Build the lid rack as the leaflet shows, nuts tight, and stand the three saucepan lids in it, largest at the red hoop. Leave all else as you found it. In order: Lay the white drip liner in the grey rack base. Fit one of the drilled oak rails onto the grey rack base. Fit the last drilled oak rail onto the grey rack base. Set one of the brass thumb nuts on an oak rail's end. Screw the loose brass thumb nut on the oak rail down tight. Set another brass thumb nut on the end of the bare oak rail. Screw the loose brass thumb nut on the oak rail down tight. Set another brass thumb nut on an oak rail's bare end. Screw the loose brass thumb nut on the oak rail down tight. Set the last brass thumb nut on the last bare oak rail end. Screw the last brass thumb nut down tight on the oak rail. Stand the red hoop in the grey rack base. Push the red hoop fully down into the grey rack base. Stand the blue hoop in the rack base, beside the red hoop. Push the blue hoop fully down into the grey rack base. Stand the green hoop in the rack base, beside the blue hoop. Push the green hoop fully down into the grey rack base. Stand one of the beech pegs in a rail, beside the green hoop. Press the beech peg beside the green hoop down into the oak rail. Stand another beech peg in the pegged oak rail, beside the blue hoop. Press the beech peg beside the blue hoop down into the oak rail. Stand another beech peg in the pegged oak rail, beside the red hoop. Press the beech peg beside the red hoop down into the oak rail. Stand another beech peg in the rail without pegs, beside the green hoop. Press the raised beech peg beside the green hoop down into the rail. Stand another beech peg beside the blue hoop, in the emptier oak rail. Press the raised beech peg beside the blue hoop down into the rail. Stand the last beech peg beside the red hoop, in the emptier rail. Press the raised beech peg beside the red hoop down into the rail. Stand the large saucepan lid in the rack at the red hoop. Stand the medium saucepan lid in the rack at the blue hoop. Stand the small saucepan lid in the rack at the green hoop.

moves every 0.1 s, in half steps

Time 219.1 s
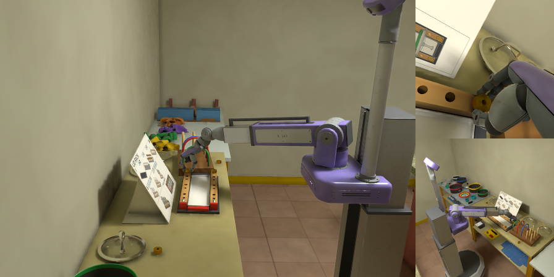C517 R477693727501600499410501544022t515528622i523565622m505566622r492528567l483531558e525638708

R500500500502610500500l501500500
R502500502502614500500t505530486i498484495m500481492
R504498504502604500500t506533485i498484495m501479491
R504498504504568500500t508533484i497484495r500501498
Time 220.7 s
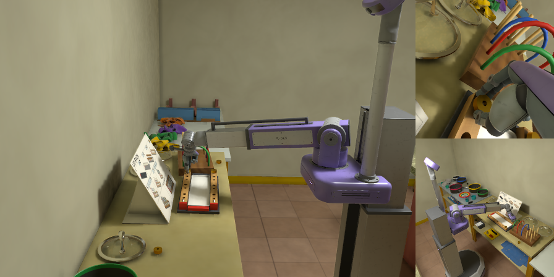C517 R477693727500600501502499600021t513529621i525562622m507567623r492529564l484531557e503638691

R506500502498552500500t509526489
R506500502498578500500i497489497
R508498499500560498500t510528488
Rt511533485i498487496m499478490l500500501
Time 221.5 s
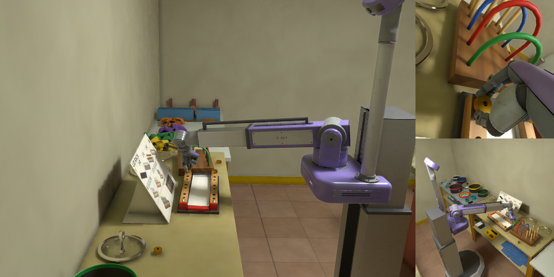C517 R477693728500600500540500592021t511528621i525561622m509567623r492529564l483531557e493639692

R504498498498494500500t508519493i498494498m497487495r500500499l501500500
R502498498498480500500t501502500i500499500m500499500r500500499l501500500
R502498498498460500500t500499500i500501500m500501500r499500500l500500501
R502500498500442500500m501501500r499500500l500500501
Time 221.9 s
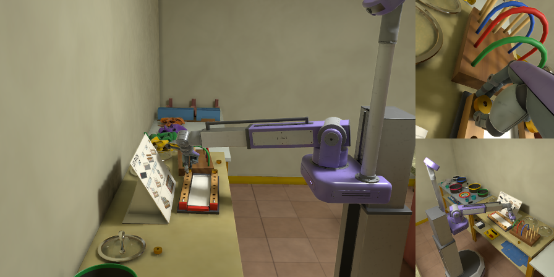C517 R477693728500600500522500598024t512527622i525563622m508569624r492528564l483531556e497638692

R502500498500444500500t500500499i500501500r499500500
R502498498500466500500t500499500m501501500r500500499
Rt499496500i500504500m501504500
Rt501492500i500510500m499508499r500500504l500500506
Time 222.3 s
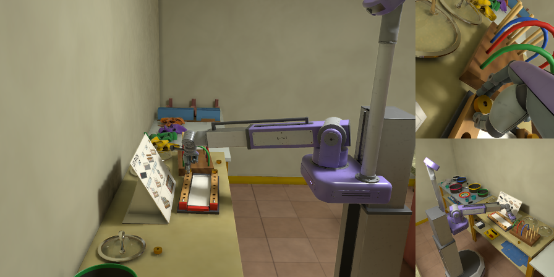C517 R477693727501600500501500600030t511524622i525566622m509572624r492528564l483531557e504638691

Rt502495500i499511500m498505499r499502509l500500505
Rt503498500i499507500m497501499r499502509l500501509
R504500500t503507500i499496500m498493500r499503509l500502510
R506500502t502511500i499491500m499489500
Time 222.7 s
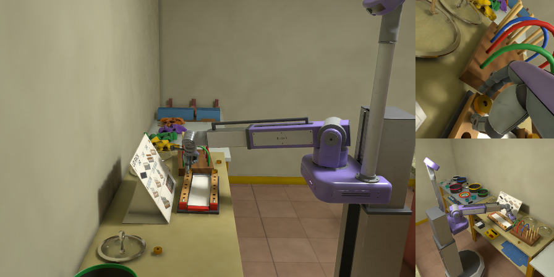C517 R477693727500600500501500600037t514521622i524573622m507574623r491530575l482531566e504638691

R508498501t501512500i500491500m500489500r500501503
Rt500504500i500492500m500496500
Rt500498500i500498501m500501500
R502500500t500509497i499499500m499494498
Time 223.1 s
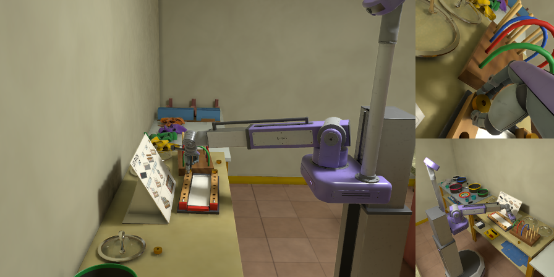C517 R478693727500600500501500600026t516526622i524565623m507568623r491532578l482532570e505638691

Rt502526489i498491497m499485494r500499496l501500498
Rt503533486i498487496m499483493l501499496
R502498500500520500500i498486496m499483493r500499496
R502498502500558500500i498486496m499482493r500499496l501499496
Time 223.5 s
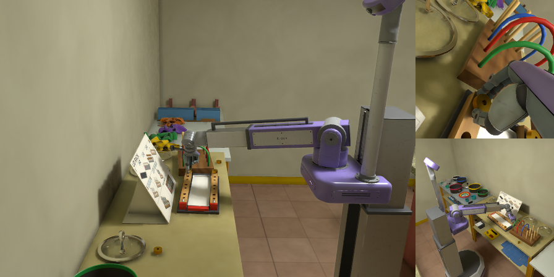C517 R478693727500600500510500600021t515529622i524564623m506567623r491531575l483531566e503639691

R502498502500588500500t503533484i498485495m499480491r500499496l501500496
R504498500500602500500t507537481i497484495m499478490r500499496l501500496
R508498499500584500500t511539479i497484495m499475488r500499496l501500496
R508496497498546498500t515538480i496485495r500499496l501500496
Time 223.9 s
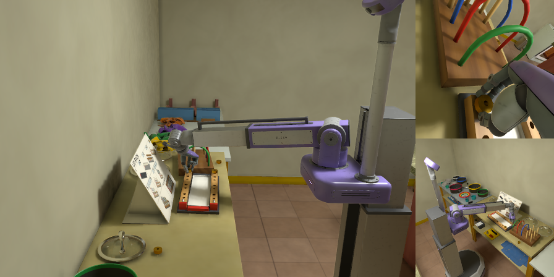C517 R477693728499600501563500578018t504531620i525561622m504567623r492529570l484531561e488639694

R508496497498516498500t519535482i496487495m501477489r500499496
R508496495t520532485i496490497m501480492r500499496l500500497
Rt521529487i497492497m500481492r500500496
Rt521527489m498482493r500500496
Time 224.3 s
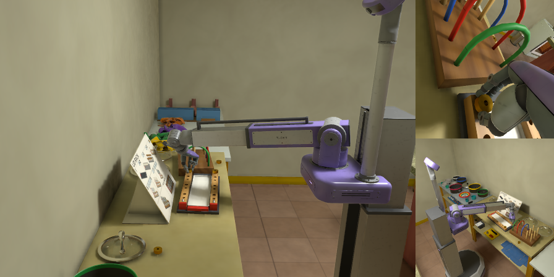C517 R478693728500600500564500577019t505531620i525562622m507568624r492529567l483531557e486639695

Rt521525490i496492498m499483493
Rt513515496i498495499m500489497
Rt500503499i499499500m501498499r500500501
Rt497500500i500499500m501500500
Rt498500500i499500500
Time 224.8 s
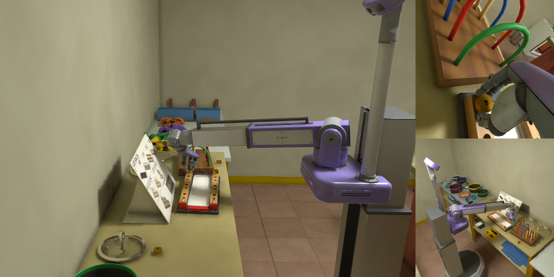C517 R478693728501600500565500576023t506529621i526563622m506571624r492529566l483531557e486639695

Rt499499500i500501500m500499500
Rt500499499m500500499
Rt500496499i500504500m500503499
Rt504492500i500511500m500506499r500500503l499501504
Rt507490501i498517500m500509499r500501506l499500505
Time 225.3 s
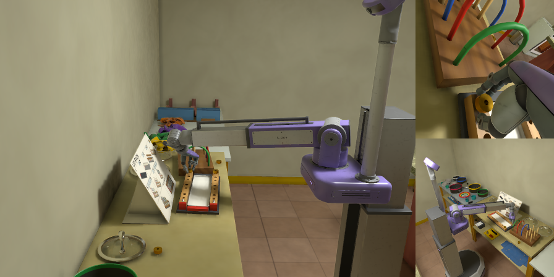C517 R478693727500600500565500576031t506525621i526568623m506574624r492529567l483531557e486639695

Rt507493501i498513500m500505499l499500510
Rt505497501i498505500m500500499r499502508l500501507
Rt503499500i499498500m500497500l500501507
R502490502500498500500t502500500i500496500r500501503l500501502
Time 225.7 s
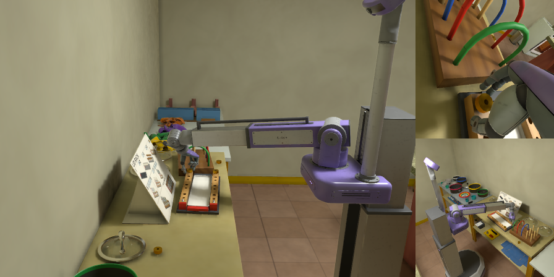C517 R478693727500600500565500576045t513519622i524579623m506578623r491530576l482532567e486639695

R502470502500492500500i500497500r500501502l500501502
R504446506500484500500l500501502
R507422513500480500500l500500503
R512404523500478500500
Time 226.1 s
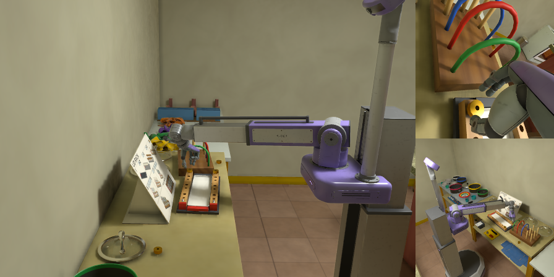C517 R479684729501600500558500581043t514519622i524577623m506577623r491531578l482533569e489631695

R515390533500478500500
R518388543500472500500
R520396555500464502500
R523416558500460502500
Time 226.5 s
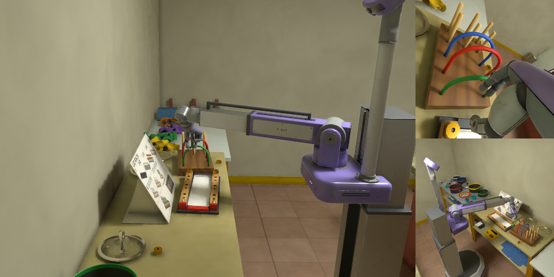C517 R481662737500600499541500591043t514519622i524577623m506577623r491531579l482532570e497613700

R522440554502464500500
R517462541502474500500
R510482519
hold
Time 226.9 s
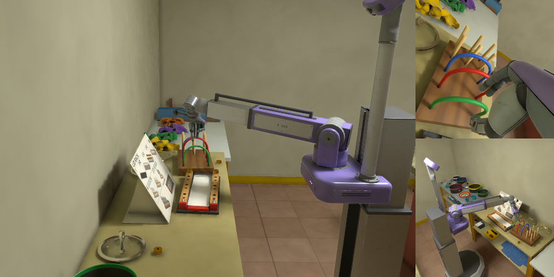C517 R485654745501600500524500597043t514519622i524577623m506577623r491531579l482532570e504605706

R502498500500500500500
hold
hold
hold
B494497500
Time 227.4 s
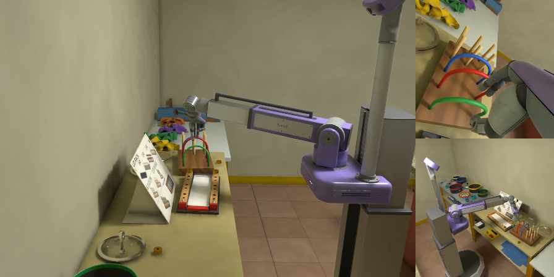C517 R485654745501600500523500597043t514519622i524577623m506577623r491531579l482532570e504605706

B481491501
R504498502 B466483502
B455478502
B452477502
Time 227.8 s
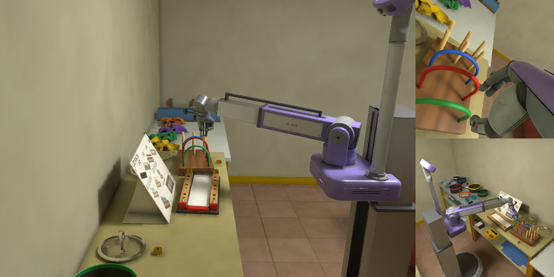C517 R499654752501600500523500597043t514519622i524577623m506577623r491531579l482532570e516605711

B456479501
B467483501
B482491501
hold
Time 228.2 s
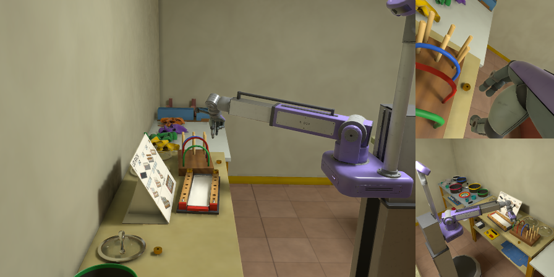C517 R511654757500600499523501597043t514519622i524577623m506577623r491531579l482532570e530605718

hold
hold
hold
hold
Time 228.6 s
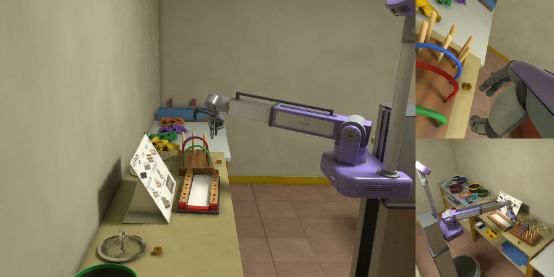C517 R510654757501600500523500597043t514519622i524577623m506577623r491531579l482532570e529605718

hold
hold
R507516518500488500500
R517538537500476500500
R526564560500462500500
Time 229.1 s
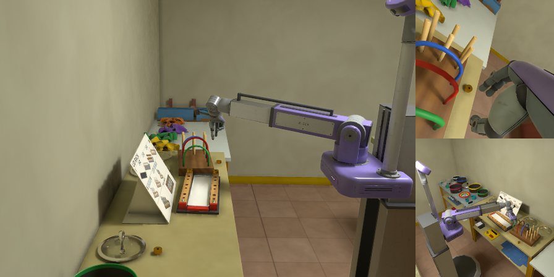C517 R511657760501600500515500599043t515519622i524577623m506577623r491531579l482532570e532608721

R532578574500452502500
R534586584500446502500
R536588586500442502500
R534586586502444502500
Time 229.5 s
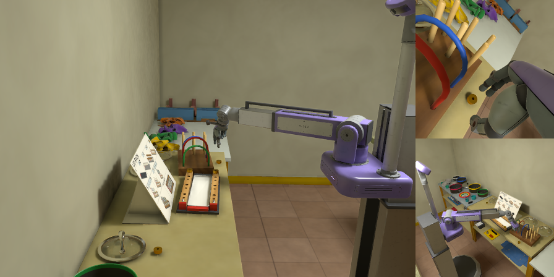C517 R517674775501600499480501598043t515519622i524577623m506577623r491531579l482532570e546622735

R534582580502448502500
R527566564502458502500
R521548547500468502500
R512524525
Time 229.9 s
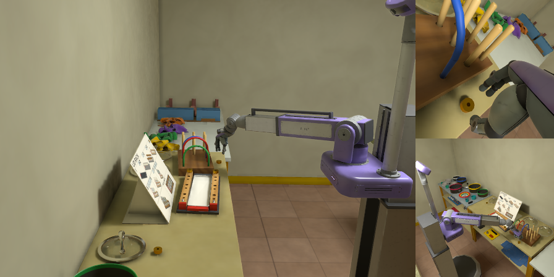C517 R522687789500600500452500588043t515519622i524576623m506577623r491531579l482532570e557634749

R505510510500494502500
hold
hold
hold
R492518503
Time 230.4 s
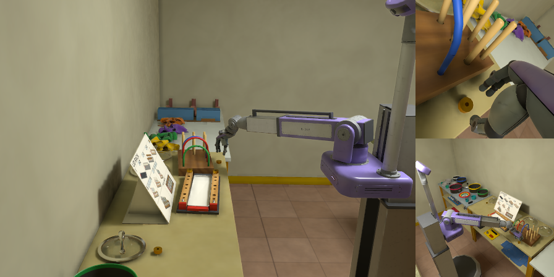C517 R523689790499600500450500586043t515519622i524576623m506577623r491531579l482532570e558635751

R484538507502498498500
R484544507
R490536505
R496528500
